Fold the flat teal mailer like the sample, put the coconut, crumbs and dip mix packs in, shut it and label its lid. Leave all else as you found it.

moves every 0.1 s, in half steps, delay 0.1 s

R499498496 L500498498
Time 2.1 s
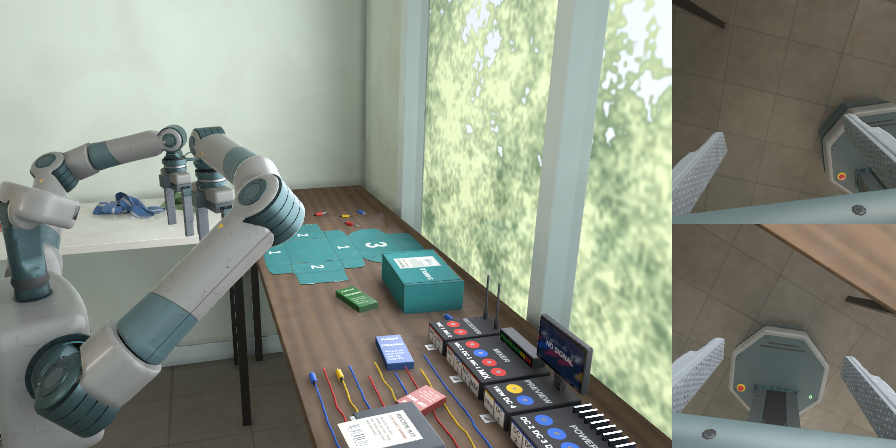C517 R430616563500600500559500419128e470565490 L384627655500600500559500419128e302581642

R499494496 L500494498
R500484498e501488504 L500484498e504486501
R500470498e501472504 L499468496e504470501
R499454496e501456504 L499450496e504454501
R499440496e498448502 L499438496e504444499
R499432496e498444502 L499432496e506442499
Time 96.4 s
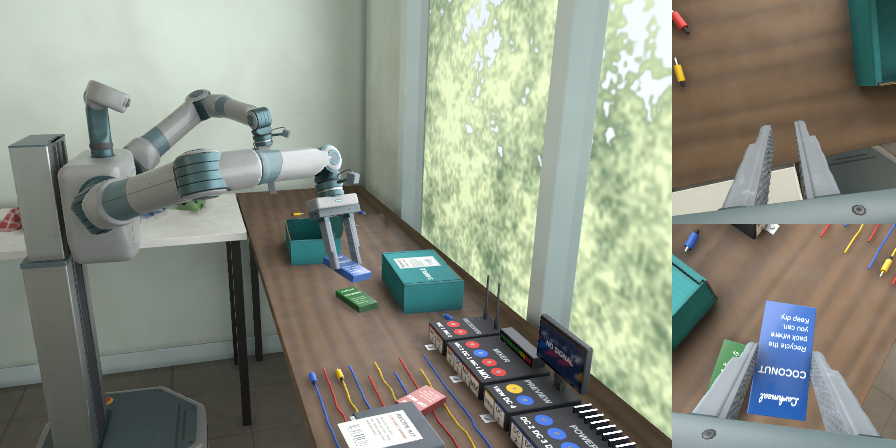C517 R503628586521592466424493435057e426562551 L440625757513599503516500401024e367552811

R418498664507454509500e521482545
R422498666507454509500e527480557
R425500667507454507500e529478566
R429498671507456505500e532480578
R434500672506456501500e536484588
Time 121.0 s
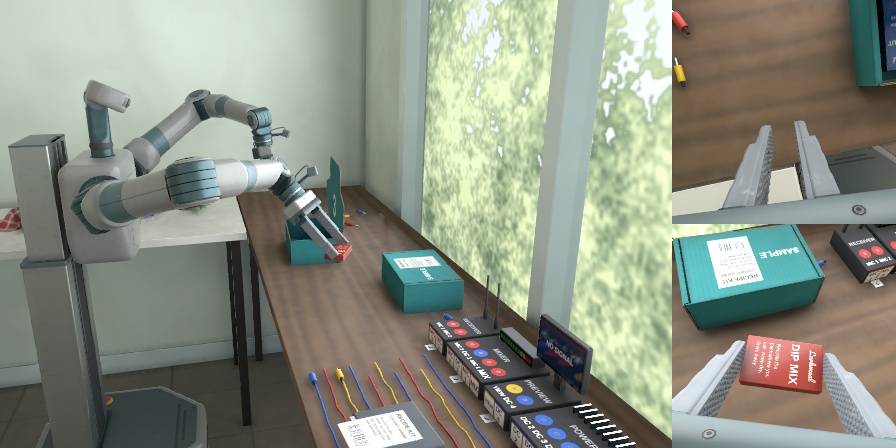C517 R500628613565574482474500403083e424565547 L440625757513599503516500401024e367552811

R444496662500476500500
R444498662500476500500
R442496663500478502500
R445496664502478502500e542478625
R444496662502476500500
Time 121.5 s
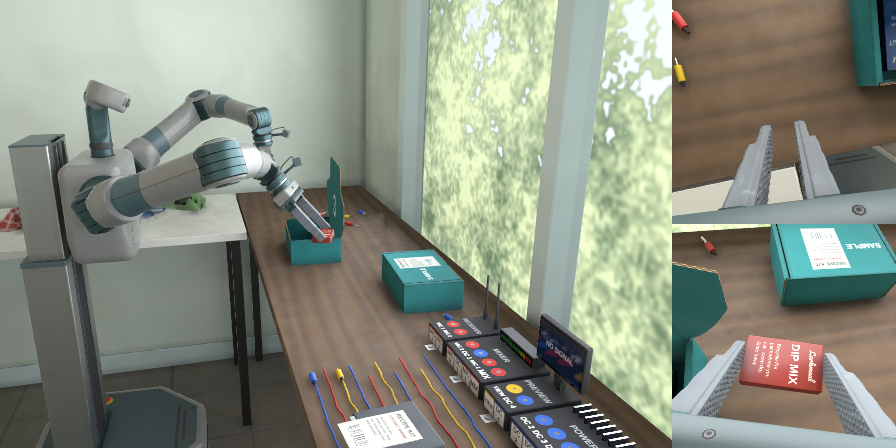C517 R489627647567574493490500401083e435559569 L440625757513599503516500401024e367552811

R442498663500476500500
R442498663500476500500
R442496663500476500500
R444496662502476500500e511492634
R449496641502478500500
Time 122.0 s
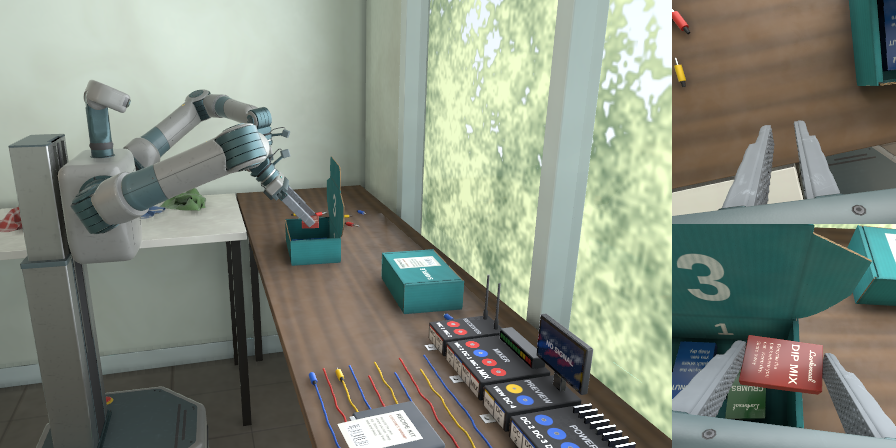C517 R479627680567574504506500400083e441555596 L440625757513599502516500401024e367551811

R464498595
hold
hold
hold
hold
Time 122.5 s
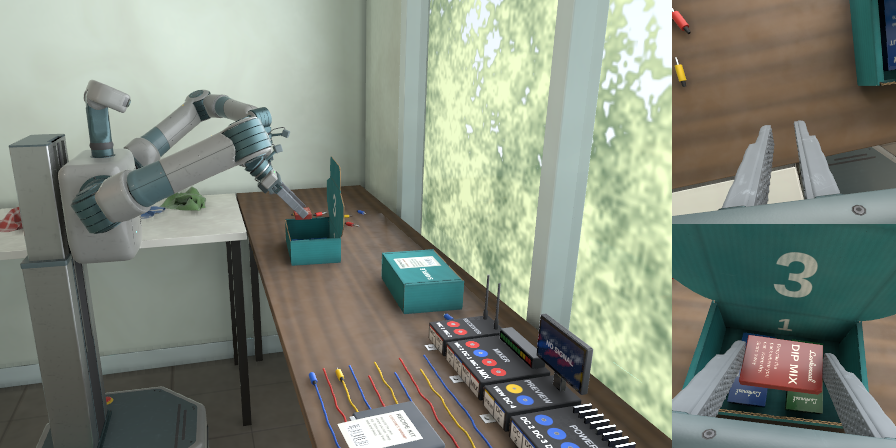C517 R472627699566574510515500401083e442554612 L440625757513599502516500401024e367551811

hold
hold
R499498496
R501498494
hold
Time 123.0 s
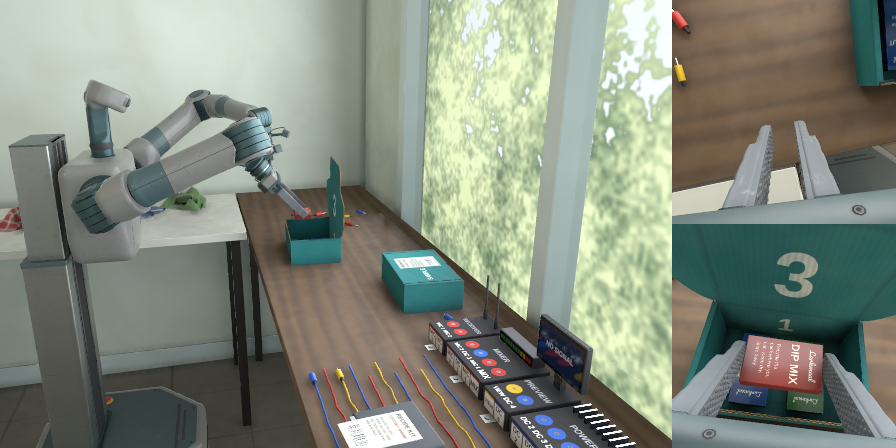C517 R472627699566574511516500401083e442554612 L440625757513599502516500401024e367552811

R499498494
hold
hold
R516542502 L526480486500526500500
R533584503 L553460474500550498500
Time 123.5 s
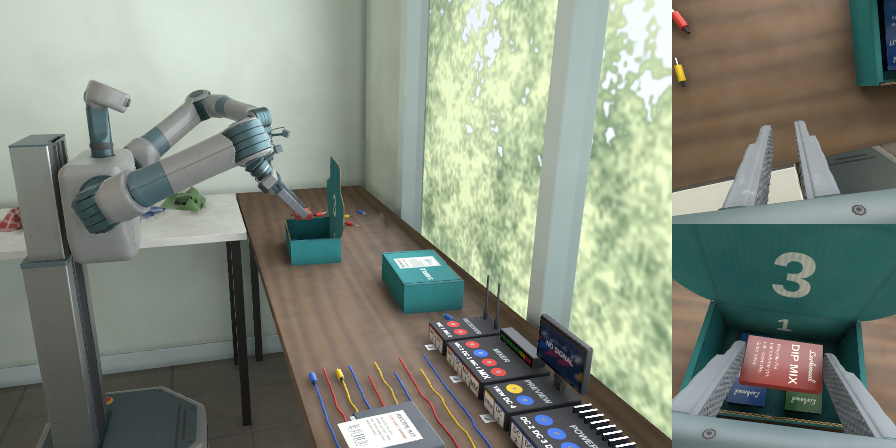C517 R472627699566574511516500401083e442554611 L440625757513599502516500401024e367552811

R535616503 L575446464500570498500e553496463
R522616501 L583442461498576498500e560494456
R506598499500498500500 L583442459498578498500
R498574498 L581438459498580498500
R496544499 L581440459499580496500
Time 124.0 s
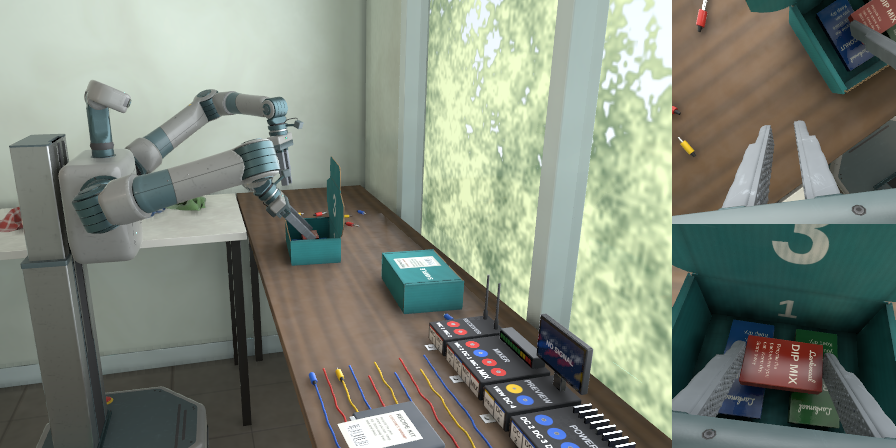C517 R478648700566574511516500401083e447567614 L456615750513599494468499405024e376551805

R498522498500500500515 L581444461499580496506
L583448463499578496500e576508431
R498494498 L584452465498578498500e577510423
R498462498 L584458467498578498500e582512412
R498428498 L585468471497580496500e589520405
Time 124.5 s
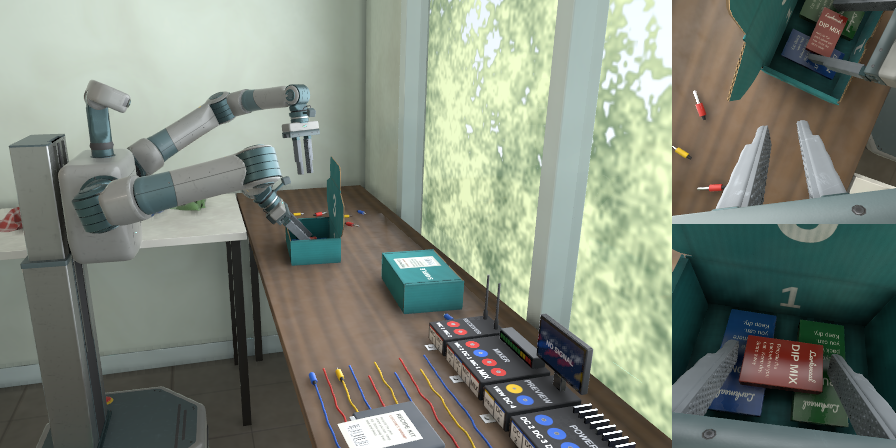C517 R477652700566574511516500401098e448571615 L473604743508599487422498437030e391552792

R498402498 L590490482499580496500e589532397
R499390496502502502500 L590510492499576496500e588540389
R504378489507514509500 L564518498500554498500
R509370478513528520500 L534514499
R513372470521544531500 L510504500
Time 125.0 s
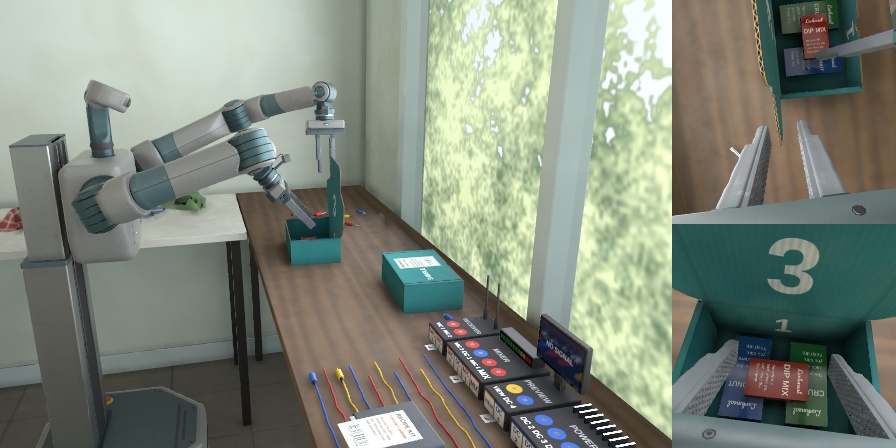C517 R478632699565576510512503401098e444560612 L490604740501598482402498482030e407557772

R515380465526554538500
R519390463531560542500
R520396460531564544500 L498498500502500498500
R520400460531564544500
R519400463531564544500 L498498498
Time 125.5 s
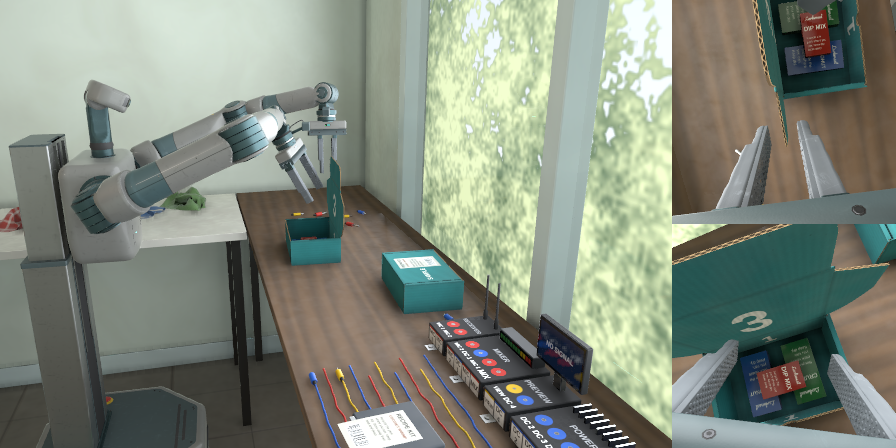C517 R482609692544590504470519407098e441552605 L491604740502598483401499484030e409558770

R519404467531564544500e490482500
R521406468531564544497
R524410472531564544500
R527416478531564544497
R532426483531564544500
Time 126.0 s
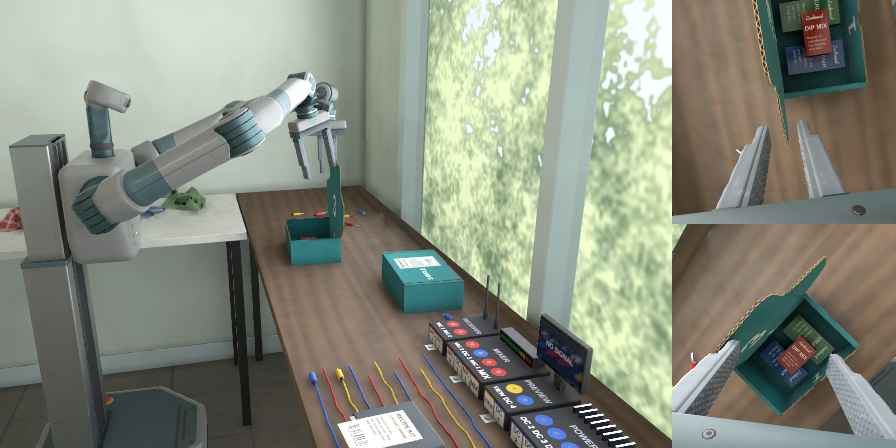C517 R487589685517598511426520436092e439548604 L491604740502599483401499484030e408558771

R539440490531564542497
R554470506531564542500
R564500518528560540497
R552512520521544529500
R528512512513524516497
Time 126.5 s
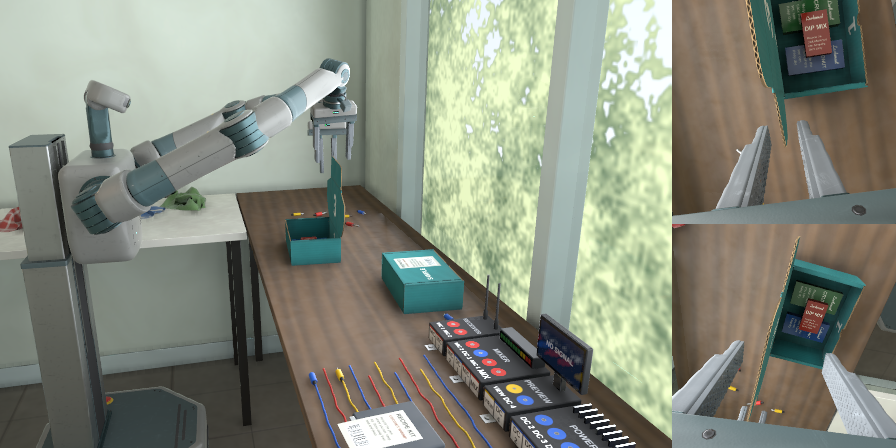C517 R497582685495595530403502477086e440550612 L491604740502599483401499484030e408558771

hold
R498498498502502500497
hold
R498498498500500498497
hold
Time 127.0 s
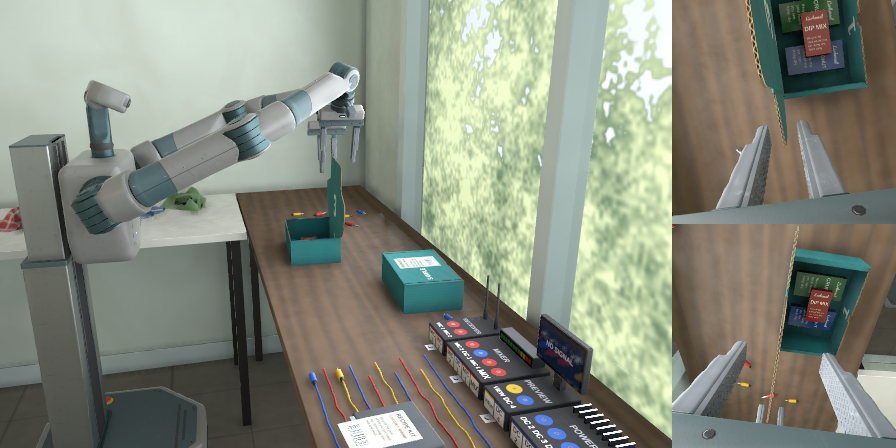C517 R500583686493594534401499484077e441552616 L491604740502599483401499484030e408558771

R498500498500500500497
hold
R496498499500500500497
hold
R496498499500500500497
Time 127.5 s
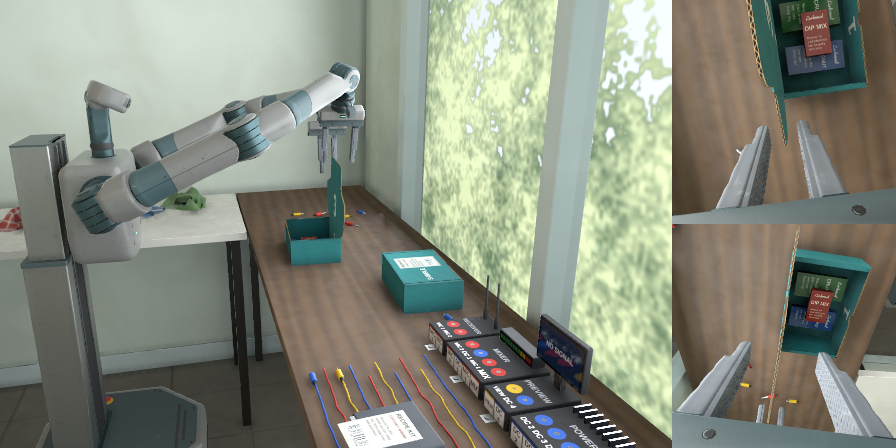C517 R500583686493594534401499484071e441552616 L491604740502599483401499484030e408558771

hold
R496500499500500500497
hold
R496500499500500498497
hold
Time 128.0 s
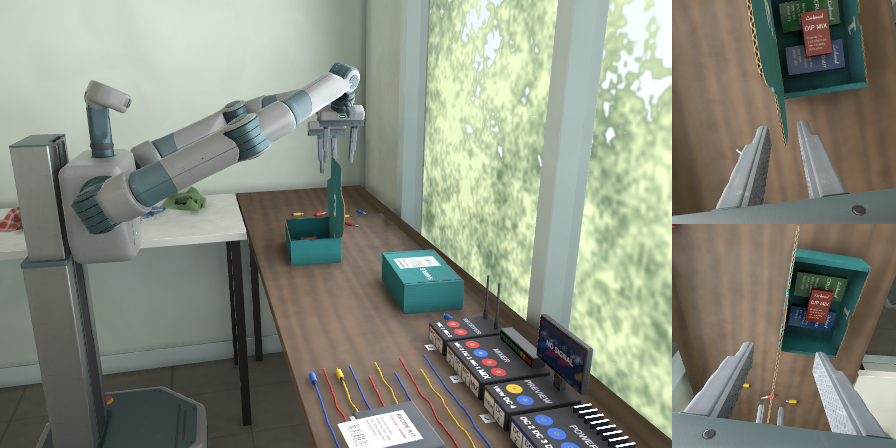C517 R500583686493594534401499484062e441552616 L491604740502599483401499484030e408558771

R496498499500500500497
hold
R496498499500500500497
hold
R498498498500500500497
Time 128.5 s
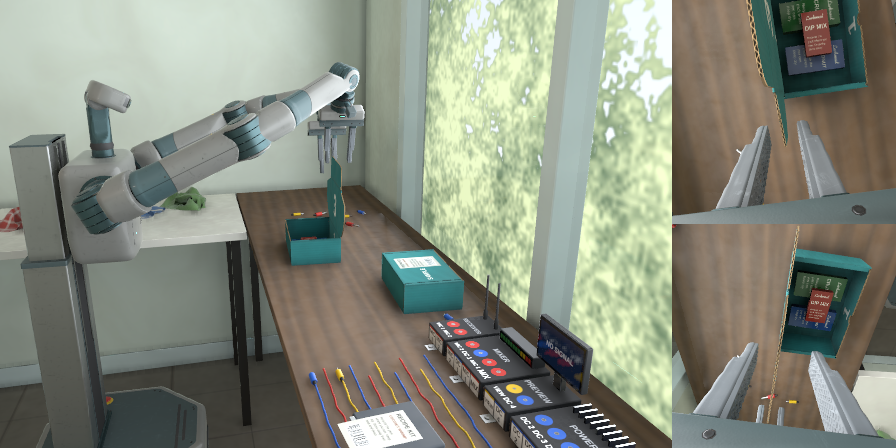C517 R500583687494594534401499484056e441552616 L491604740502599483401499484030e408558771

hold
R496498499500500500497
R496500499
R496500499500500500497
hold
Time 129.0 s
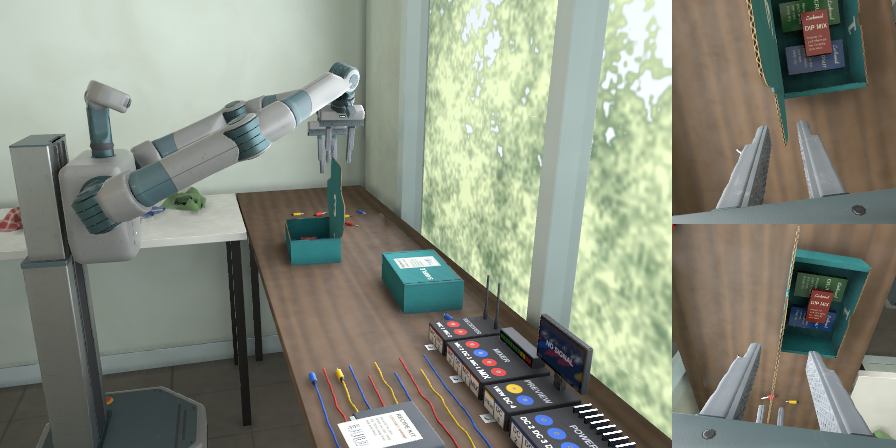C517 R500583686494594533401499484047e441552616 L491604740502599483401499484030e408558771

R496498499500500500497
hold
R496498499500500500497
hold
R498498498500500500497
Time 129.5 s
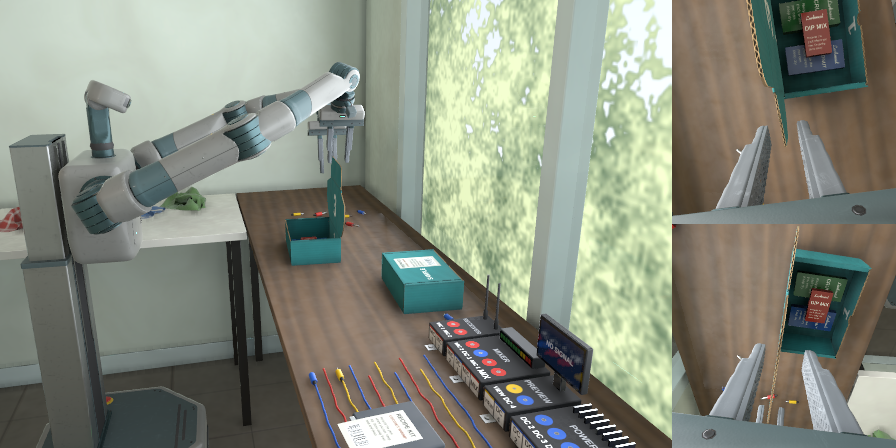C517 R500583686493594533401499484041e441552617 L491604740502599483401499484030e408558771

hold
R496500499500500498497
R496500499
R496500499500500500495
R495514505 L497514496
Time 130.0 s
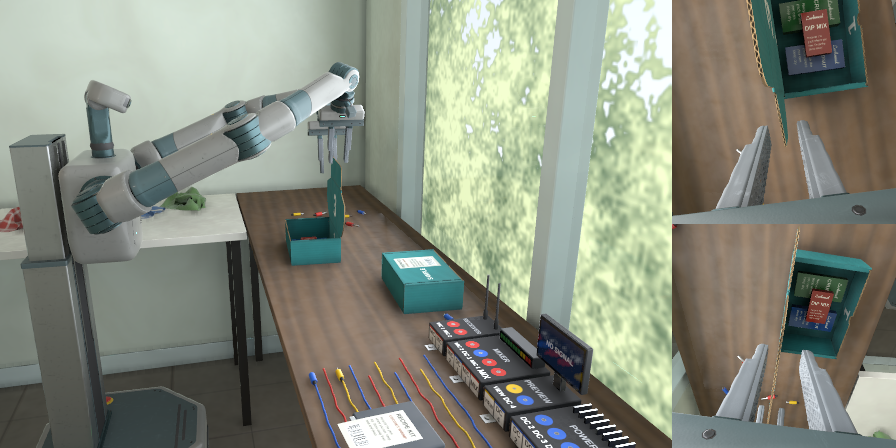C517 R500583686494594533401499484030e441552616 L491604740502599483401499484030e408558771

R494542515500500500500 L497538492
R492568526 L498560490
R492582530 L500570488
R492568526 L498558488498500500500
R494540513500500498470 L497534492498500500470
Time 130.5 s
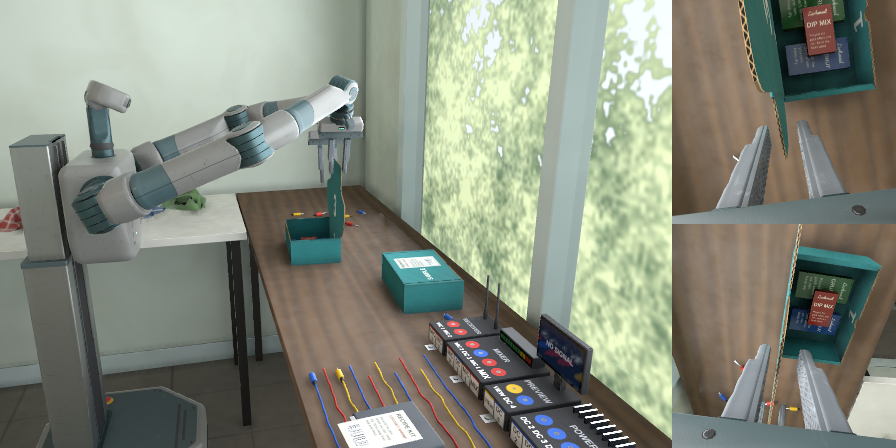C517 R499594691494594533401499484030e443557614 L491613739502599483401499484030e409562773

R495514505
hold
hold
L497498496
R496500499502500490500
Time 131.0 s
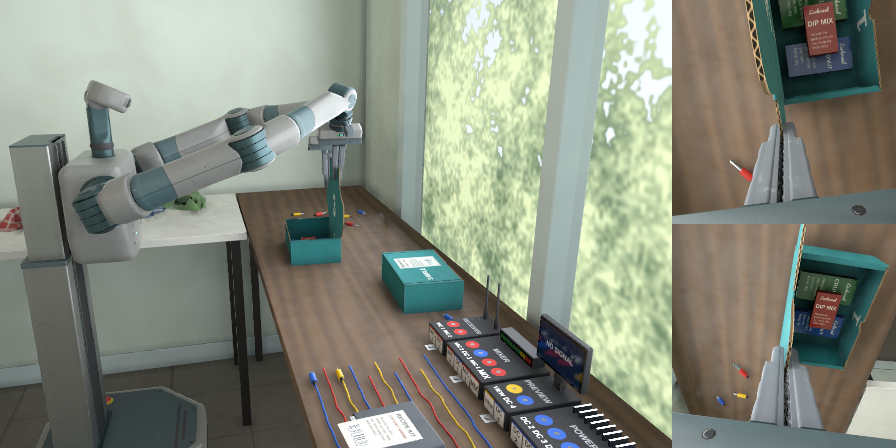C517 R499597692494594533401500484002e444559613 L491616739502598482401499484002e409565775

R491502497506500475500
R490504498508500458500
R485508496510500448500e487488389
R485510496511500440500e483488389
R485510496511500438500
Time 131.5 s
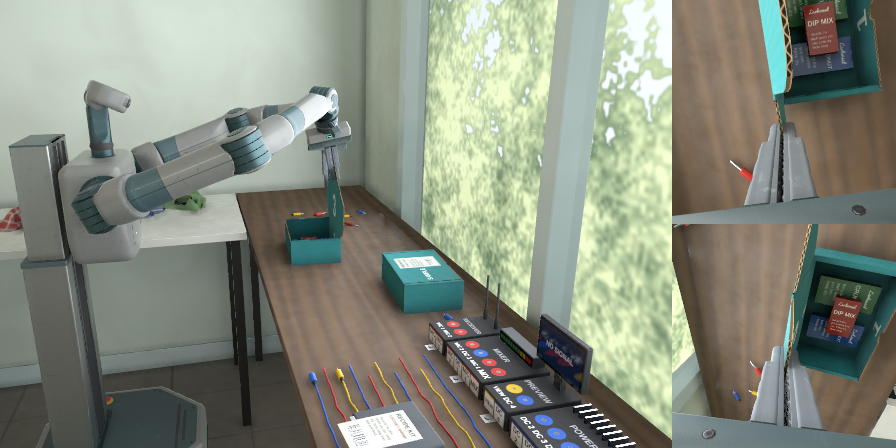C517 R497597692516592536404523485002e443558599 L491616738502598483401499484002e409565775

R485512496510500436500
R485514496510500436500
R487516496510500436500
R487516496511500438500
R488518498511500438500
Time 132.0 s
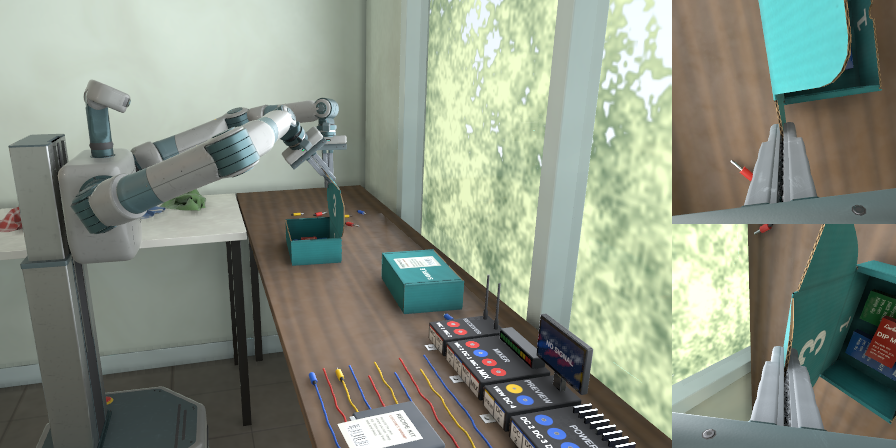C517 R494599691556571543426566488002e438556580 L491616738502598483401500484002e409564775

R490518498509500438500
R492516499510500444514
R494510499505500469500
R496498490501500496519e497500492
R490480451496500515500
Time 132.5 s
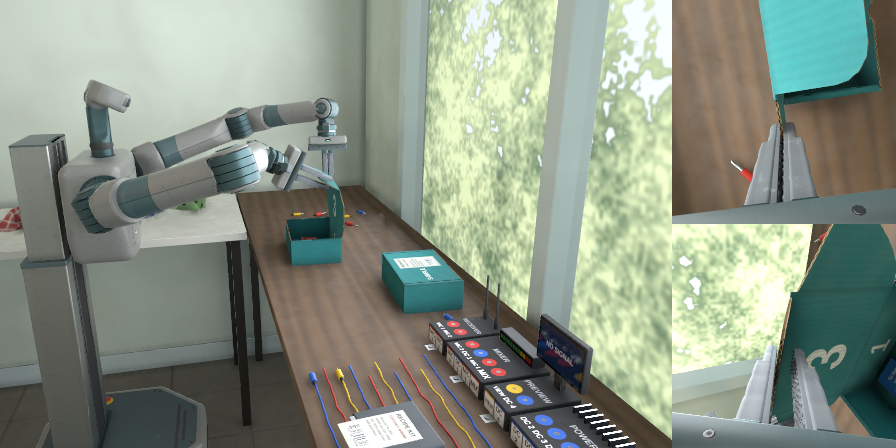C517 R493601691577542547455589493029e440564575 L491616738502598483401500484002e409564775

R488468411494500529500
R493470388488502542500
R504478392484504555500
R515490417482506564500
R523500442478506568500
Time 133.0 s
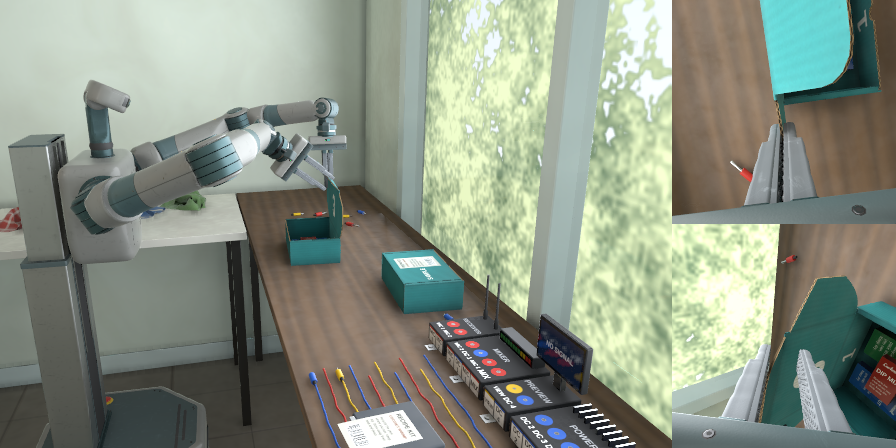C517 R493597673565564542434575488030e431557563 L491616738502598483401499484002e409564775

R526508462478506570500
R526514474477506570500e534486592
R526520482477506570500e542494615
R524528488476504568500
R522550501478504564500
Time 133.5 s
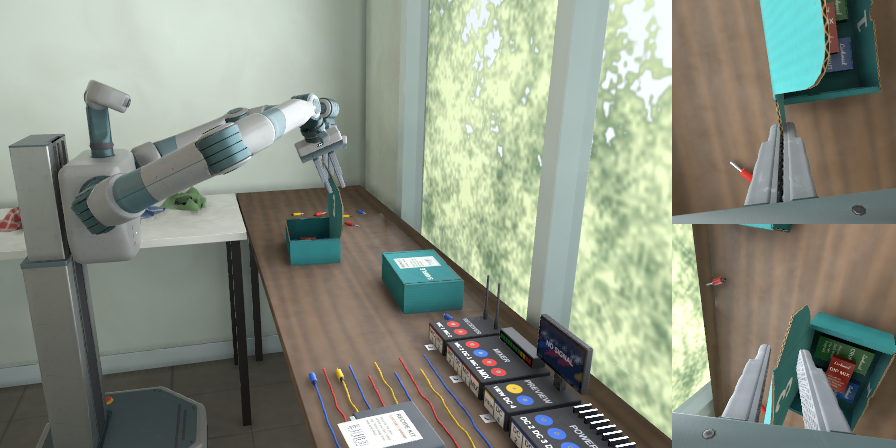C517 R499600665526593527407532484030e434552574 L491616738502598482401499484002e409565775

R520572511480504556500
R513584516486504539500
R504578514
R499552506
R496526501500502500470
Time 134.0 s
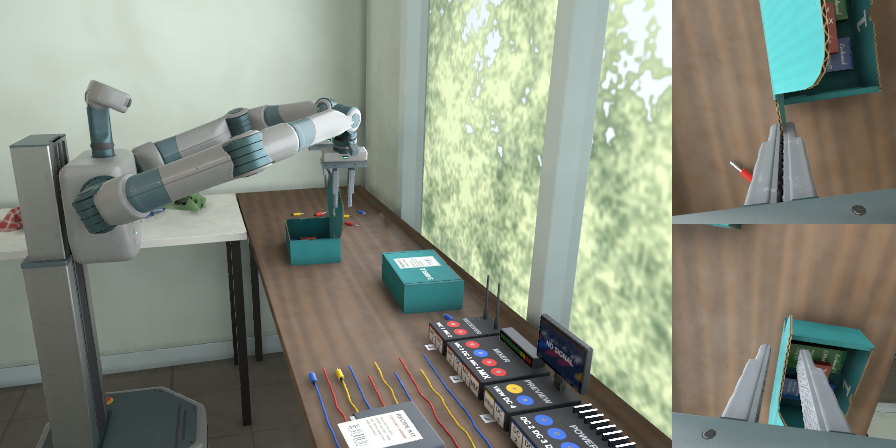C517 R503614667496599517401499484030e443560597 L491616738501598482401499484002e409564775

hold
R498502500500500498500
hold
R498500500500504498500 L496498499500496500500
R492502499500522498500 L491500497500478500500e495494505
R486502500500544498500 L485502496500456500500e487488518
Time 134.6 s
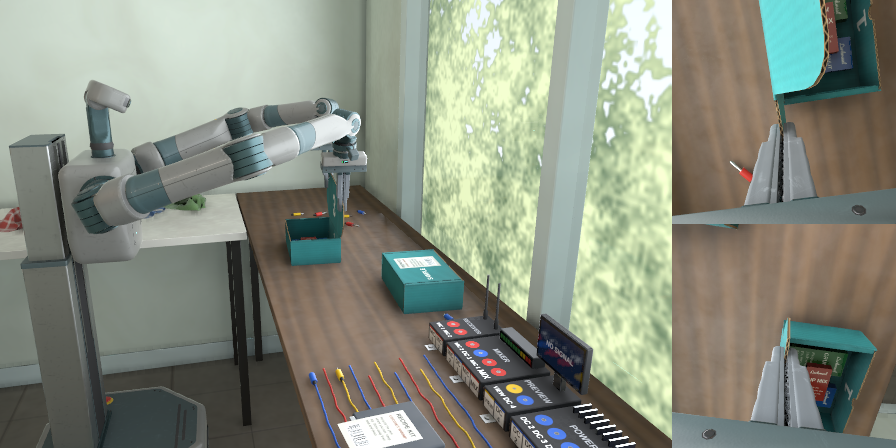C517 R502616667497599517401499484002e444561597 L491616738502598482401499484002e409564775

R480504501498560500500 L481502493500440500500e480484525
R478504501498568500500 L478502491500434500500e478486528
R477504506498570500500 L480502489500432502500e480480517
R477502508498570500500 L480502487500430502500e484480513
R477502510498570500500 L481502485500430502500e487480506
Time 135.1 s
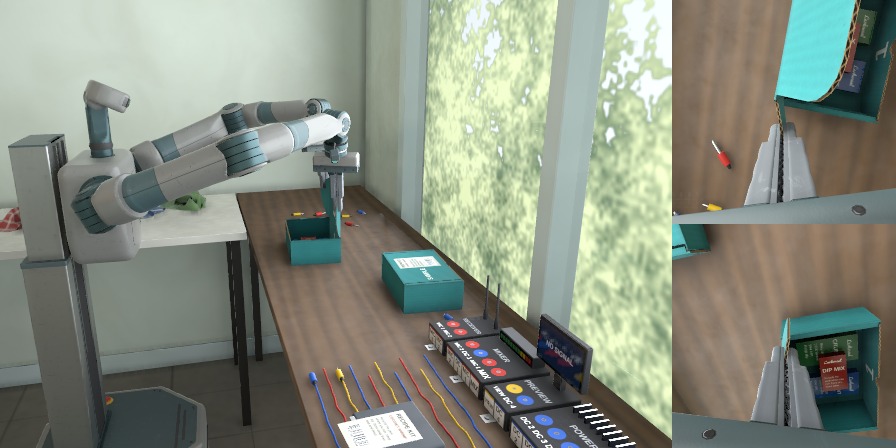C517 R499616668504599517402500522002e442558591 L488616737509598485414500449002e404560781

R478502512498570500500 L483502484500430502500e488480502
R480502513498570500500 L485502482500430502500e493478493
R480502515498570500500e489468522 L487502482500430502500e496476486
R480502517498570500500e488468528 L489502481500430502500
R482502517498570500500e489468534 L491502481500430502500
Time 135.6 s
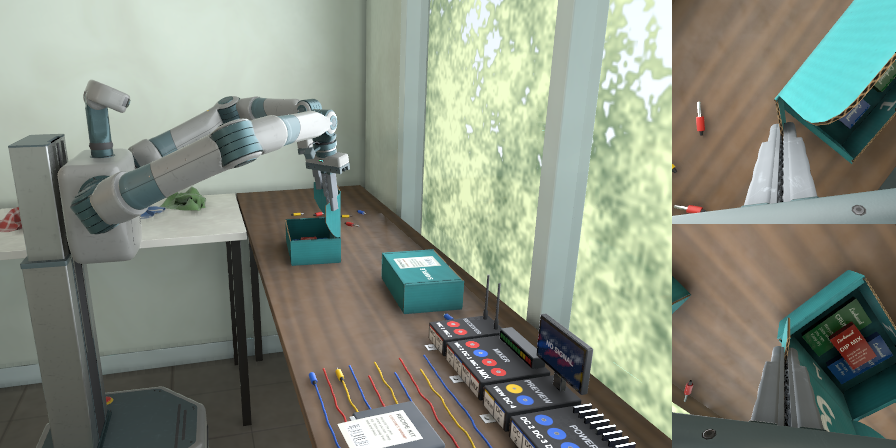C517 R495616669511599513424500565002e439552591 L485616734515598491449499414002e401555782

R485502519498570500500 L493502481500430502500
R487502520498570500500 L495502481500430502500
R489502522498570500500 L497502480500430502500
R487504520500568498500 L497504480502434498500
R478512514503552483500 L485510484503448481500e485468492
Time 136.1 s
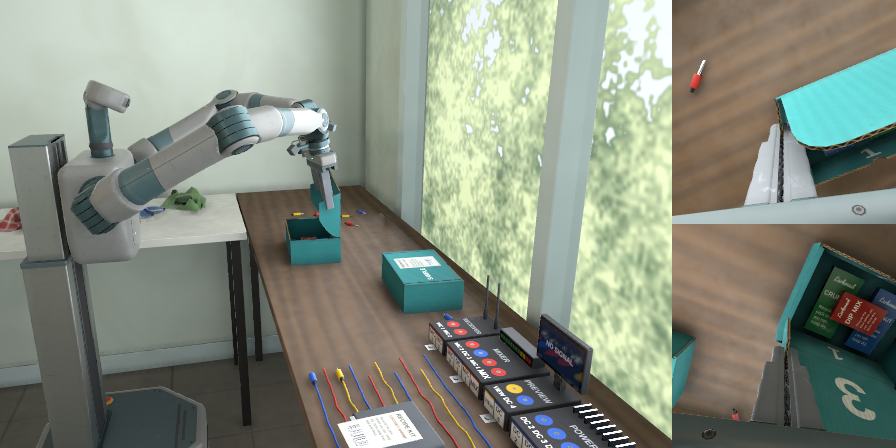C517 R493616673516599506465500593002e436545597 L483616729517599499495499400002e401549777

R466520505507532465500 L470520488505468465500e457460525
R453528497508514448500 L456528493508484448500
R446536492509506440500 L449536496511494440500
R448542490509502438500 L449542496511498438500
R450546490509502440500 L451544495511500440500
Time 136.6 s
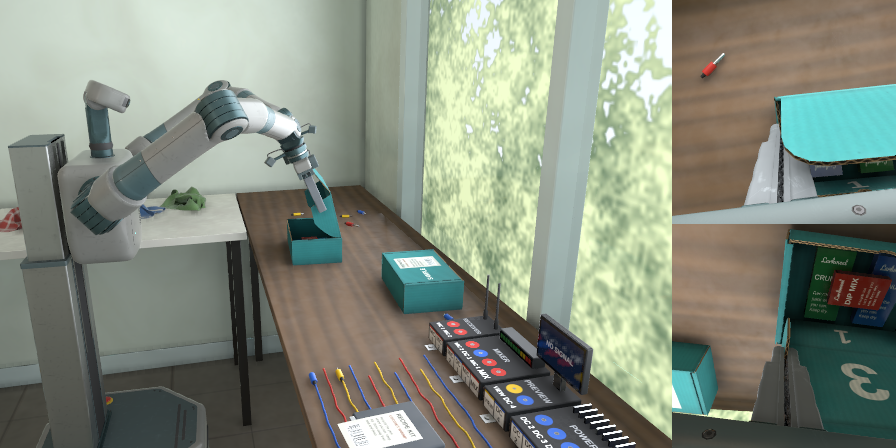C517 R487619674542591506487500599002e430535594 L478620727542590507519499402002e392541782

R454550489509500440500 L455548495511500442500
R458552490509502442500e536538535 L459550496511500442500
R467542493509502454500e545554531 L469538495507498454500
Re536544521 L481522495504498473500
hold
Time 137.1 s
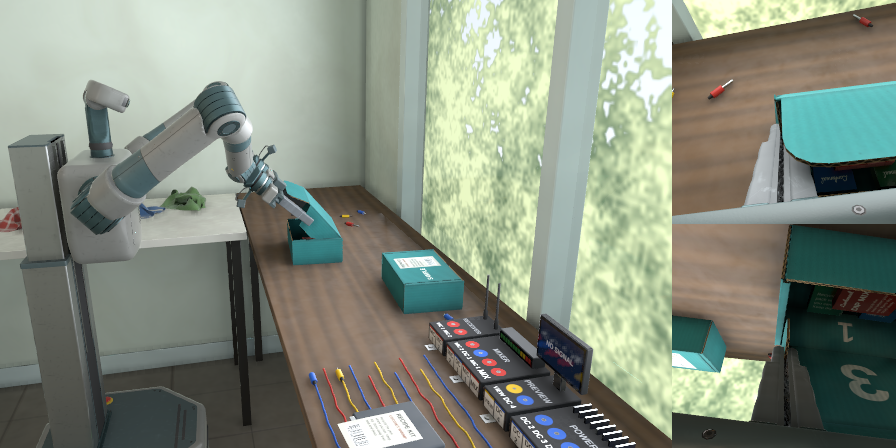C517 R478628673577563512486499599002e431536597 L470629726577563512517498402002e391544786

hold
hold
hold
R498502498500500502513
hold
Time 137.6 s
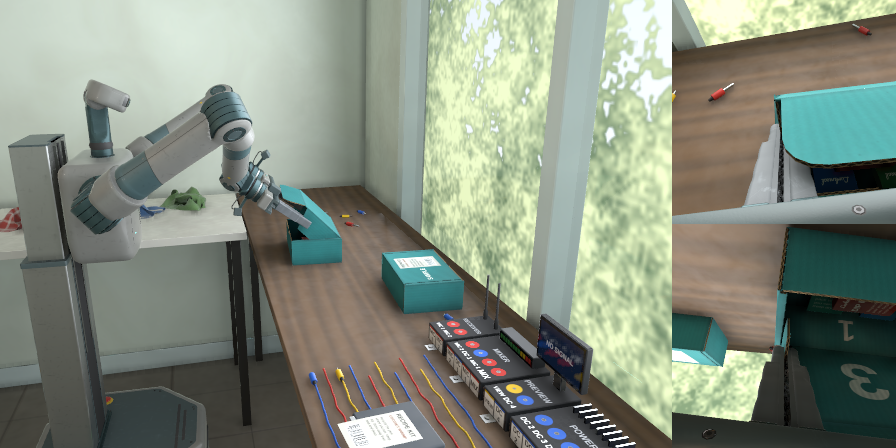C517 R477630673580559512487498599002e432538598 L469630725579559513518498402002e393546785

hold
hold
R492496499
R473492494
R452488491
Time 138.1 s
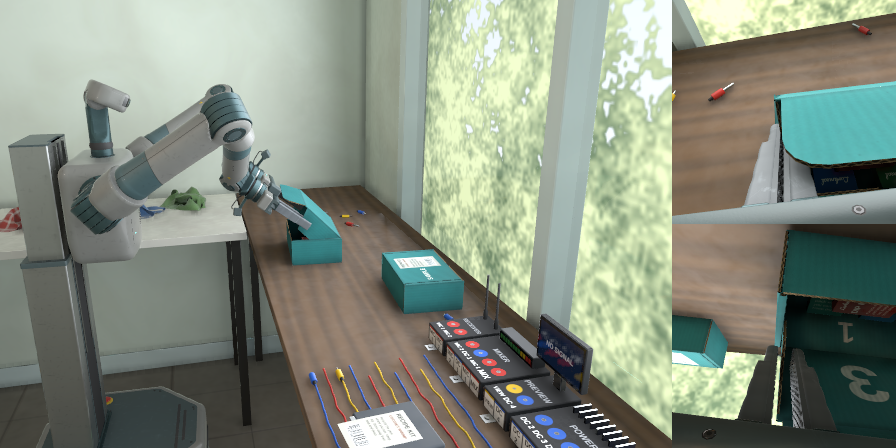C517 R477630673579560512487498599015e432538598 L469630725579560513518498402002e393546785

R437486487e485480508
R437484475497500507500
R453484447494500527500
R472478421490500550500e457486365
R482464420490500564500e466514343
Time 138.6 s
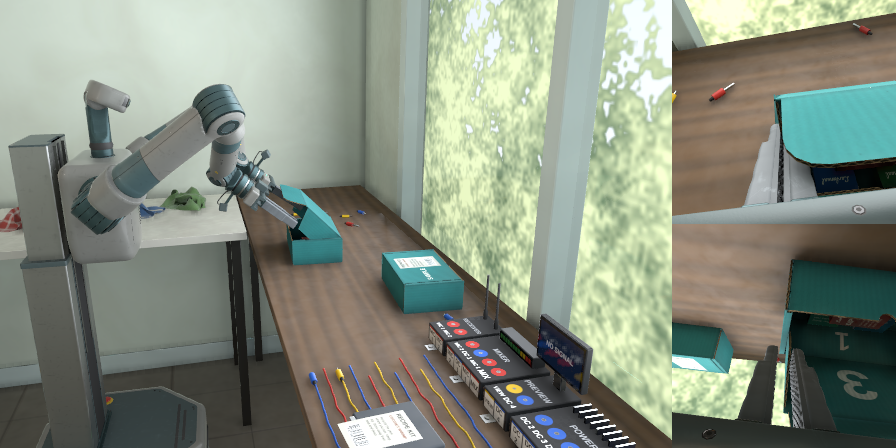C517 R466627667574566510487499599015e429534595 L469630725579560513518498402002e393545785

R482444438491500572500e474524372
R476422465491498574500e482514426
R472406488490498576500
R465394507490496576500
R464392526490496576500
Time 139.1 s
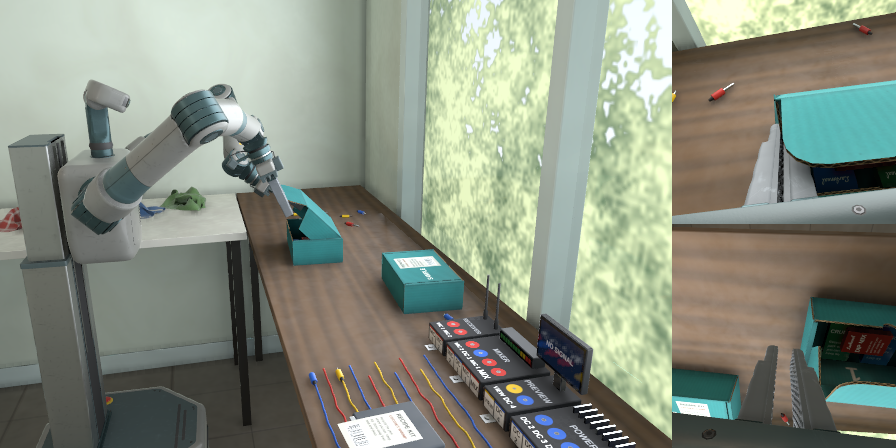C517 R463614657533594504488500599015e423535573 L469630725579560513518498402002e393545785

R463402550490496576500
R468422578489496575540e543500645
R474456609490496564540
R484490630490498554538
R488530629492498542500
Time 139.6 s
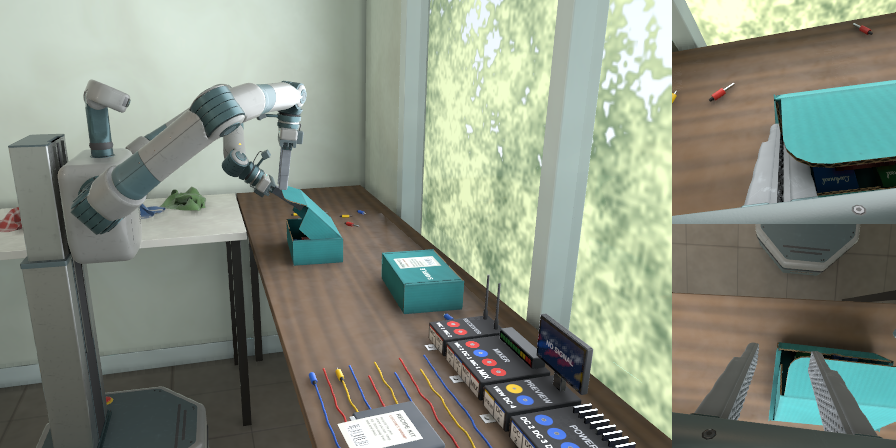C517 R458598670483599498485500599064e429534593 L469630725579560514518498402002e393545785

R491558611493500531500
R489564573495500519500
R489554536497500509500 L498498500500500498513
R491532509
L498498498
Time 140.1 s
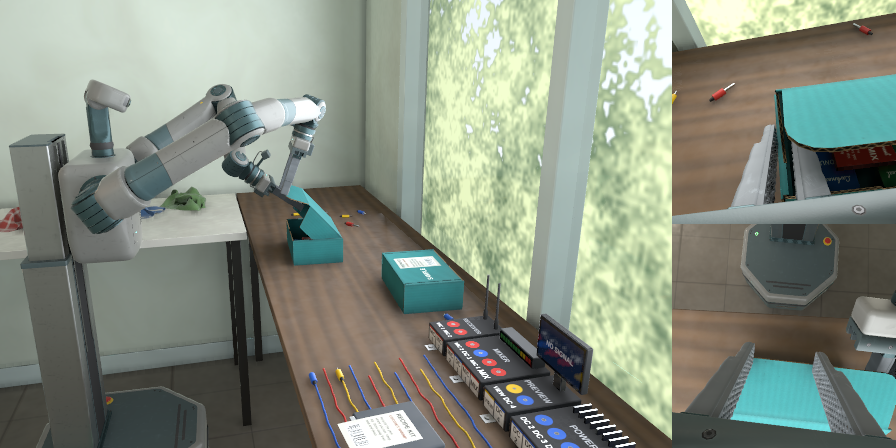C517 R456607688465594494485501599064e437544618 L469630725579559513518498402015e393545785

hold
L493498497
L475492496
L454488493e490486500
L438484489e486480498
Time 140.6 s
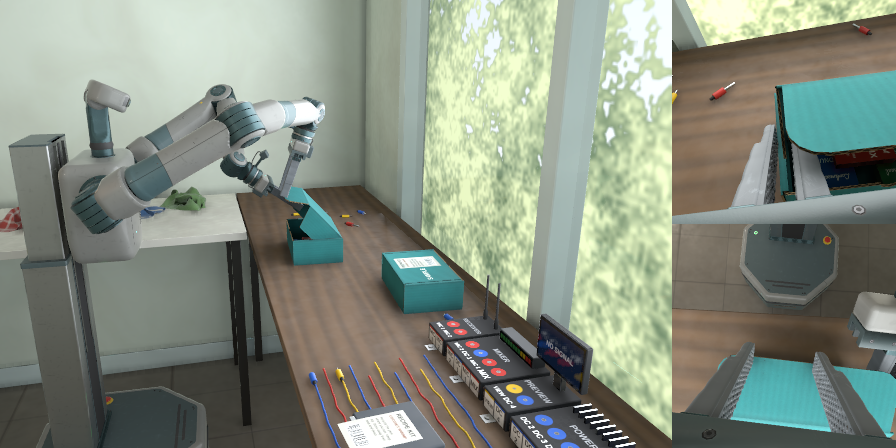C517 R456608688466594494485501599064e437545617 L467630725580559513518498402015e393546785

L435482496498504502500e471476511
L449482524491516509500e423482567
L464480558484530515500e369500623
R494504499 L487480571479540519500
R488514500 L511478559475546520500
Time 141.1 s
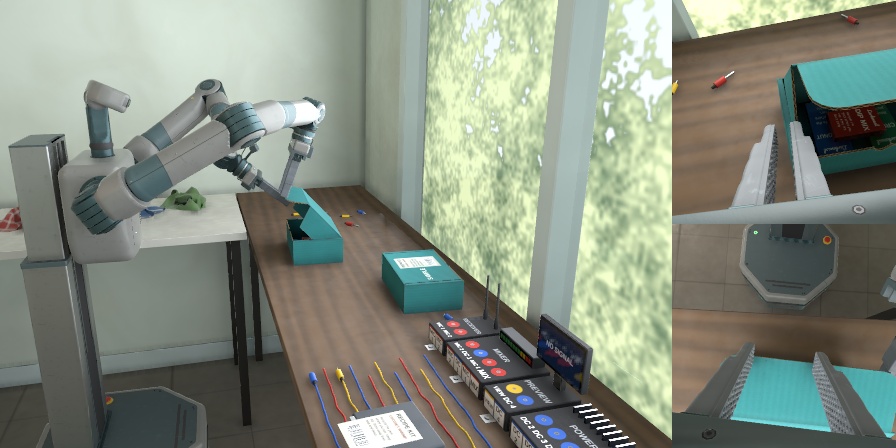C517 R456608688466594494485500599064e437545617 L457627730577564503508494401015e382541794

R484522498 L534476539475546520500
R487526494 L551474518476542518500e447490522
R489524494 L559474503480536513500e486492502
R489520494 L560474495481532511500e514516502
R489518496 L560478493483528511500e533552515
